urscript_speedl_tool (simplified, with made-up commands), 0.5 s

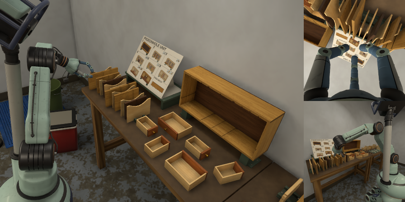R -332 702 1266, 77 58 26, -32 0 95, 29, tips 0 -22 147, 19 11 146, -19 11 146. Base. Camera 943, 3 57 82, 100 -6 0

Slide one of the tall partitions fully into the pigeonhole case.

speedl(in_tool([0.000, 0.000, 0.000, 0.00, 0.00, 0.00]), a=5)
rq_move(203)
set_thumb([0.000, 0.000, 0.000])
set_index([0.000, 0.000, 0.000])
set_middle([0.000, 0.000, 0.000])
set_base([0.090, 0.153, 0.471])
